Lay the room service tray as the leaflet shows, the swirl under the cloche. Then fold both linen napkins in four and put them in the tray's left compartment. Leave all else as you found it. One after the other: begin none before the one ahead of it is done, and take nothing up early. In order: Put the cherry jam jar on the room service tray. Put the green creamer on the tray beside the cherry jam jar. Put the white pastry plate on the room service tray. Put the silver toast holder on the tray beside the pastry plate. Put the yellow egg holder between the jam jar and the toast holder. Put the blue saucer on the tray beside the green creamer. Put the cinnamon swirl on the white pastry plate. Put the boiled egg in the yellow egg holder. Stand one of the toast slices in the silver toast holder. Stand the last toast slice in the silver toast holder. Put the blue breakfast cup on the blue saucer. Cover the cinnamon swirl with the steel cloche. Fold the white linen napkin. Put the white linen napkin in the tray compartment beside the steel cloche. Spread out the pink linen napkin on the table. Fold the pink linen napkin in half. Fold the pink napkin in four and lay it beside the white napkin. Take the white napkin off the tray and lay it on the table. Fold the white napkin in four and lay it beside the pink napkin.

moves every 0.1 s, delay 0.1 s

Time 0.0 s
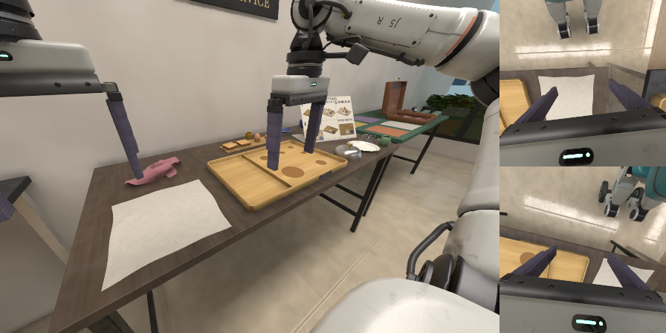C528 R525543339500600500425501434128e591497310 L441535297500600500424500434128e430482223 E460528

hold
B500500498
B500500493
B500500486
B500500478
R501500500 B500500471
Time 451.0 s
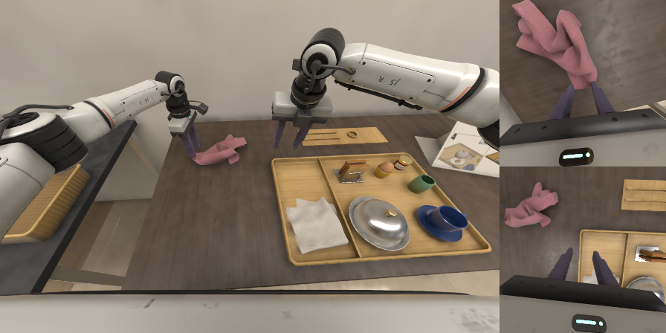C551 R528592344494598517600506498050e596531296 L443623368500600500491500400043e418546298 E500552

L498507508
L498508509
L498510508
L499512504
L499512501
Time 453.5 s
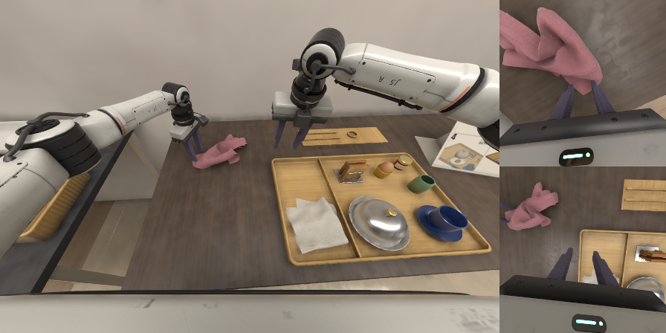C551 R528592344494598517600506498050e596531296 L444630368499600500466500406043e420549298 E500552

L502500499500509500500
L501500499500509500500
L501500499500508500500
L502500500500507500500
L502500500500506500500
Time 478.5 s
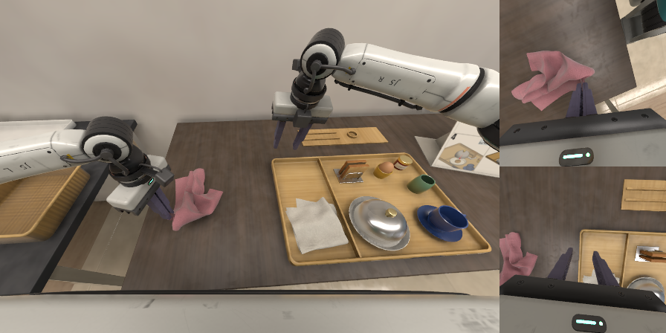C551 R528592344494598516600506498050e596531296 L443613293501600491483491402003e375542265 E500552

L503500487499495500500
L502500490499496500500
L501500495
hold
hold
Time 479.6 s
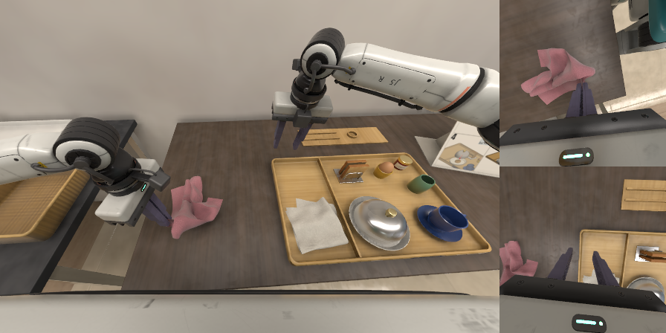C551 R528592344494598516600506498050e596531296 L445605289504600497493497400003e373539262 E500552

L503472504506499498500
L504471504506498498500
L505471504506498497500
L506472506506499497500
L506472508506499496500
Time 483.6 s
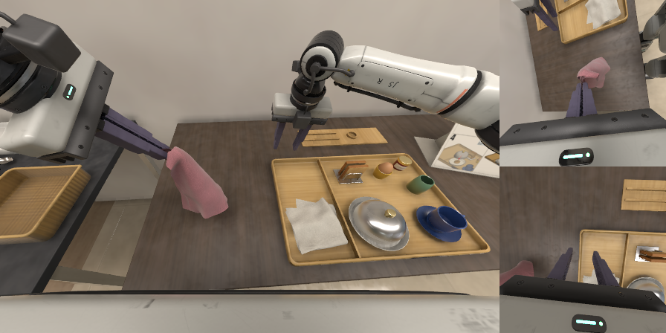C551 R528593344494598517600506498050e596532296 L457559306527591533505532406003e373526262 E500552

hold
hold
hold
hold
hold
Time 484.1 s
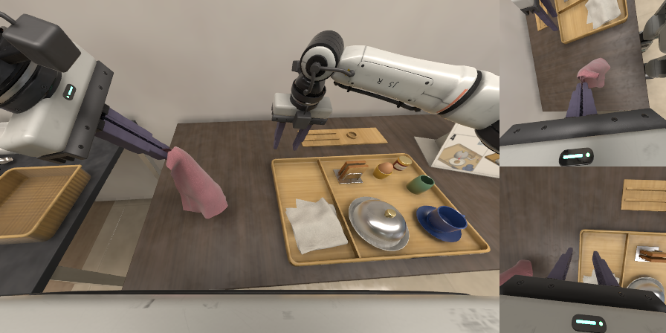C551 R528593344494598517600506498050e596532296 L457559306527591533505532406003e373526262 E500552

hold
hold
hold
hold
hold
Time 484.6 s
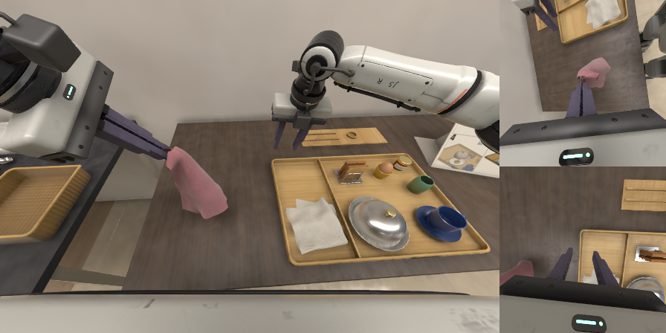C551 R528593344494598517600506498050e596532296 L457559306527591533505532406003e373526262 E500552

hold
L500498503502502502500
L499497506504504505500
L499496508506506507500
L498495510507508509500
L498494511508509510500e506492508
L498494512509509510500
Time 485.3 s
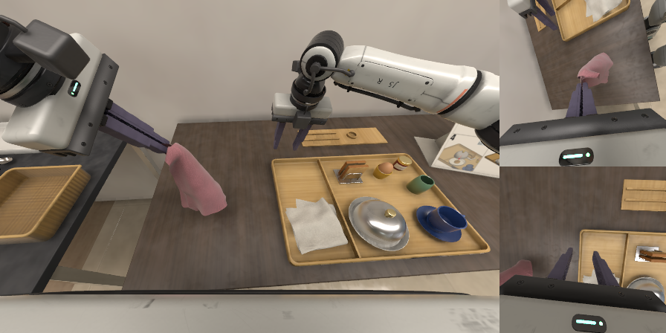C551 R528592344494598517600506498050e596532296 L457557310520590539490541409003e376524267 E500552

L498493512509510511500
L498493512509510511500
L499494512509509510500
L499494512509509510500
L499493512509510510500
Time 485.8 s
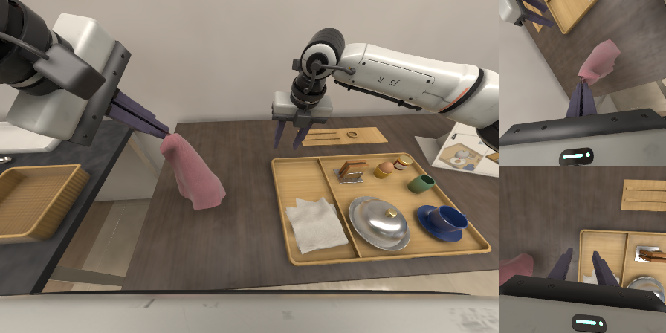C551 R528592344494598517600506498050e596532296 L456553316510586551466551421003e379520271 E500552

L498493512509510511500
L498493511509509511500
L499493511508509511500
L499494512507509512500
L499494512507508513500
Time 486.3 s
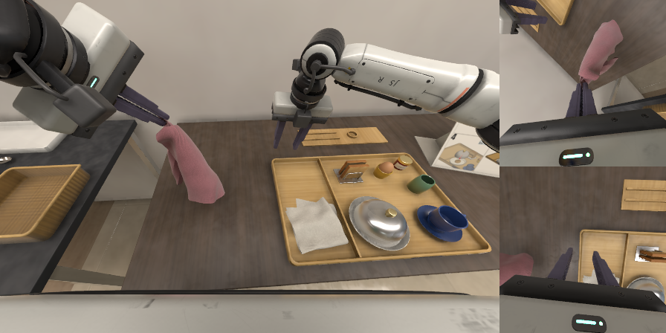C551 R528592344494598517600506498050e596532296 L455549323503578562441552438003e381519273 E500552

L499494511507508513500
L499495510506509513500
L499495510506509513500
L499494511507508513500
L499494511507508513500
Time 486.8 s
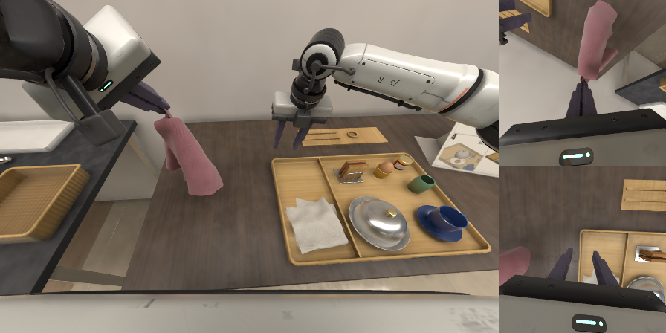C551 R528592344494598517600506498050e596532296 L454546329496570571420541455003e385517276 E500552

L499494510506508513500
L499494510506508513500
L499494511506509513500
L500494511506509512500
L500495510506508512500
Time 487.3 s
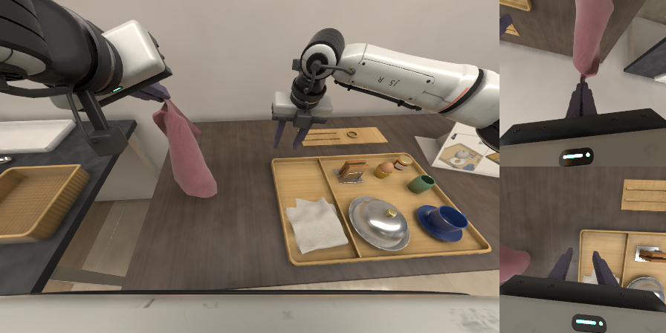C551 R528592344494598517600506498050e596532296 L454543335492560580406523473003e385516277 E500552

L500495509506507511500
L500495508506506510500
L500495507505506509500
L500496506504505508500
L500497505503504506500
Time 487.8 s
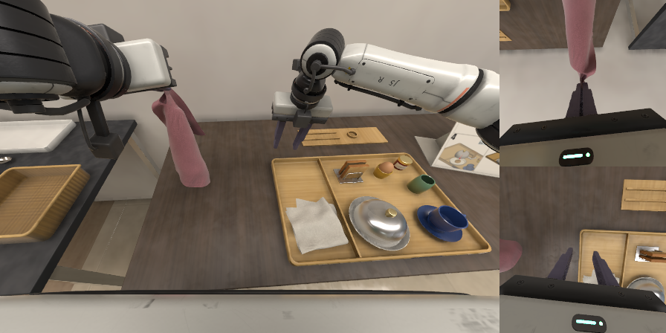C551 R528592344494598517600506498050e596532296 L454540339491550586401506487003e385516276 E500552

L500498504502503505500
hold
hold
hold
hold
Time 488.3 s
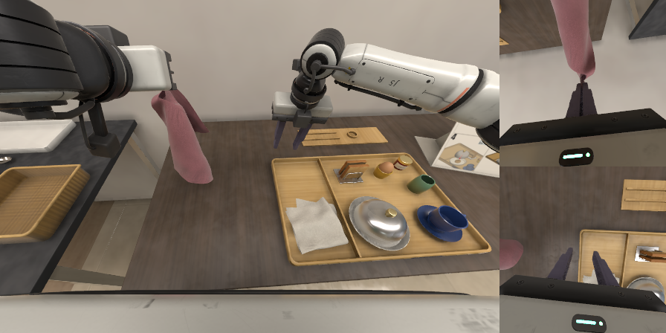C551 R528592344494598517600506498050e596532296 L454540341491547588400500490003e385516276 E500552

hold
hold
hold
hold
hold
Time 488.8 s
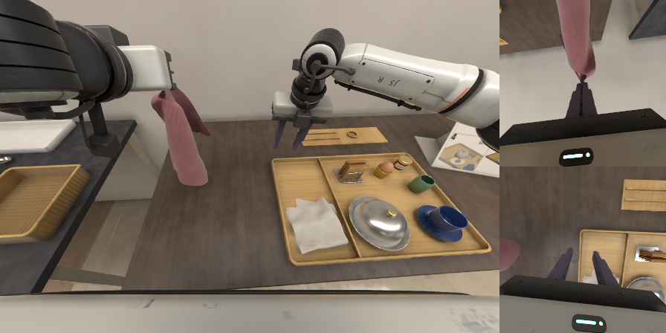C551 R528592344494598517600506498050e596532296 L454540341491547588400500490003e385516276 E500552

hold
hold
hold
hold
hold
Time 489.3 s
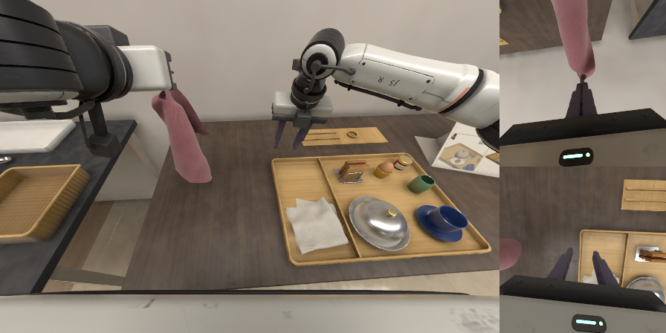C551 R528592344494598517600506498050e596532296 L454540341491547588400500490003e385516276 E500552

hold
hold
hold
hold
hold
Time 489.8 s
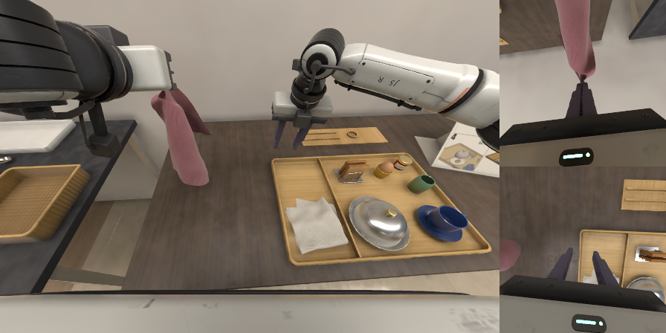C551 R528592344494598517600506498050e596532296 L454540341491547588400500490003e385516276 E500552

hold
hold
hold
hold
hold
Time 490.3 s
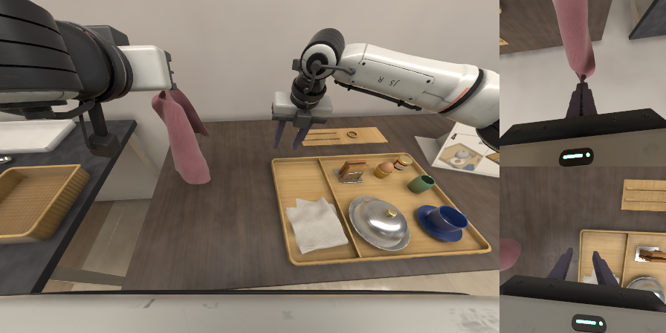C551 R528592344494598517600506498050e596532296 L454540341491547588400500490003e385516276 E500552

hold
hold
hold
hold
hold
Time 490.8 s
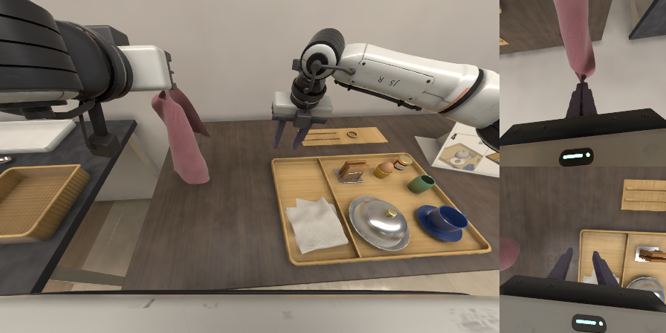C551 R528592344494598517600506498050e596532296 L454540341491547588400500490003e385516276 E500552

hold
hold
hold
hold
hold
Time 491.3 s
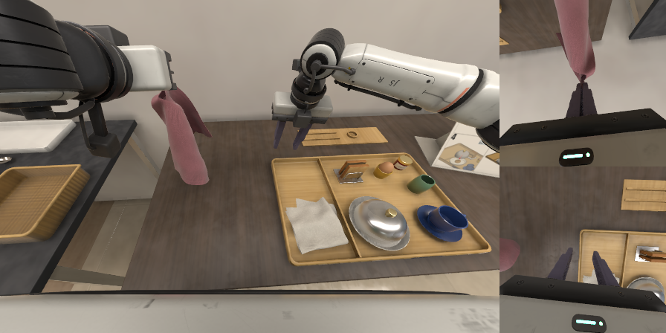C551 R528592344494598517600506498050e596532296 L454540341491547588400500490003e385516276 E500552

hold
hold
hold
hold
hold
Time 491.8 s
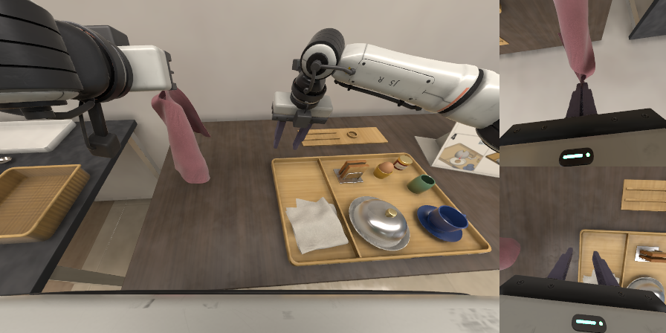C551 R528592344494598517600506498050e596532296 L454540341491547588400500490003e385516276 E500552

hold
hold
hold
hold
hold
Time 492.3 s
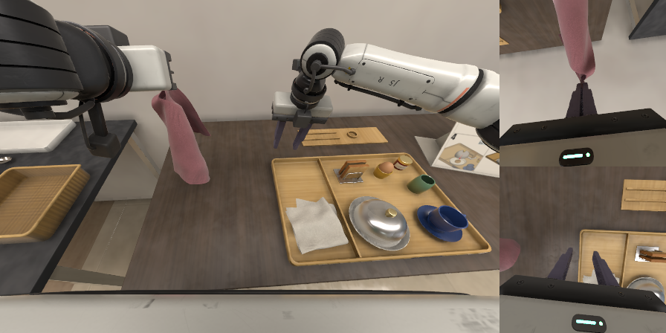C551 R528592344494598517600506498050e596532296 L454540341491547588400500490003e385516276 E500552

hold
hold
hold
hold
hold
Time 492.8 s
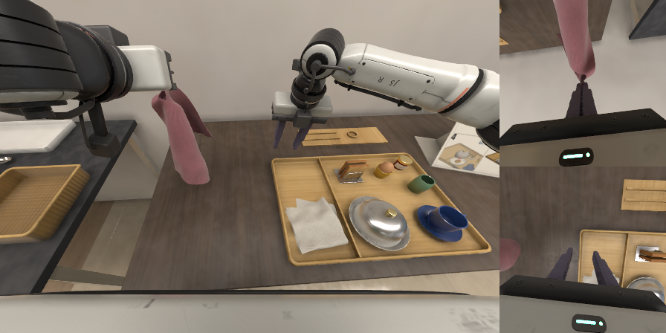C551 R528592344494598517600506498050e596532296 L454540341491547588400500490003e385516276 E500552

hold
hold
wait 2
R496499500502498501490
R493498499505495502500
R491497498507494503500
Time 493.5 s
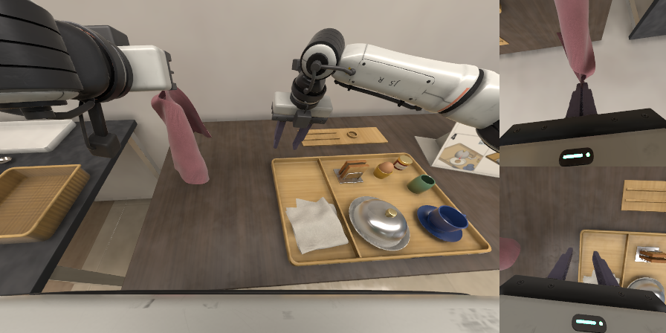C551 R527592344493598519600507500050e597532295 L454540341491547588400500490003e385516276 E500552

R488496498508493504500
R486495498509491504500
R486495498511490504500
R486495498511490504500
R485494498510490504500
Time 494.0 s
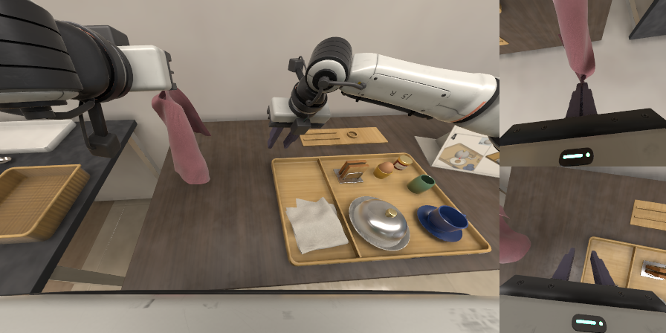C551 R520589343482593534598512518040e602534293 L454540341492547588400500490003e385516276 E500552

R485494498510491505500
R485495498511491505500
R486495497511490504500
R485495497511490504500
R485495497510490504500
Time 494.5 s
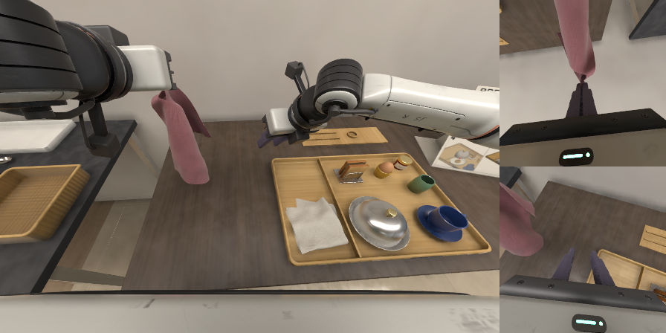C551 R511586341466581548591514540040e606537290 L454540341492547588400500490003e385516276 E500552

R485494497510490504500e506504495
R483495499511491505500e504506496
R481497500511491505500e503508497 Le499497498
R478498503511491505500
R474498505511492506500
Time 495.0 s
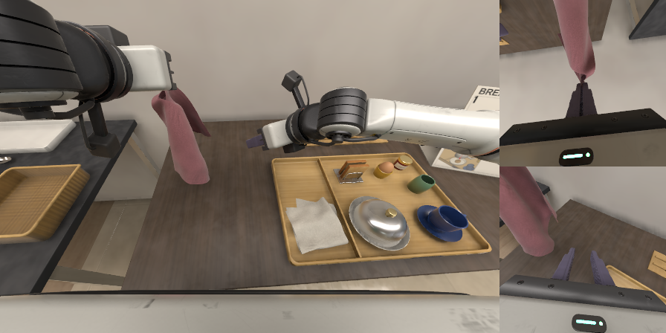C551 R502583341452568555582512556040e607540288 L454539341492547588400500490003e385514276 E500552

R472500506511492506500
R473500506511492506500
R473500506511492507500
R474499506511493506500e492518501
R476499505510493505500e492516501
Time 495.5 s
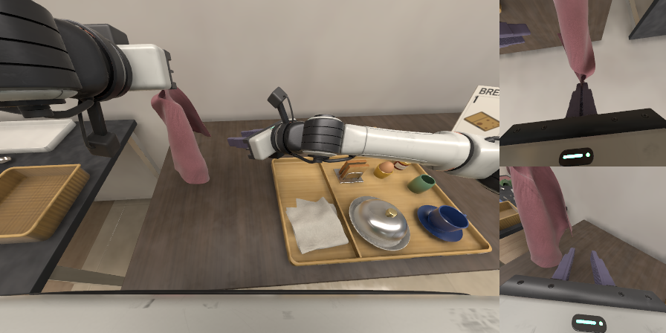C551 R486583344435549559570507571040e603551290 L454540341491547588400500490003e385515276 E500552

R479500504509494505500e492516500 L500500500
R482500504508495505500
R484500503507495504500
R487500502506496503500e493518497
R491499502504498502500e495518496
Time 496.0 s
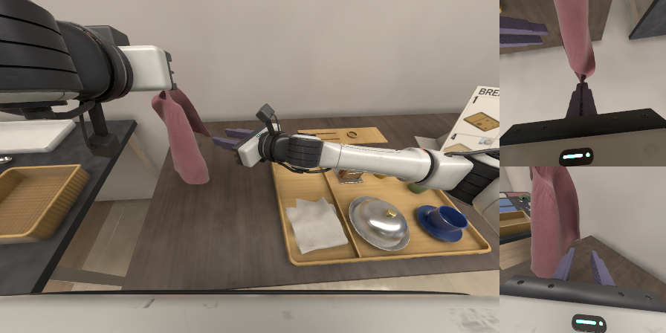C551 R476584346427536558562502578040e598559289 L454540341491547588400500490003e385515276 E500552

R495500501502499501500e497510498
hold
R500500500
hold
R500500501
R496501504
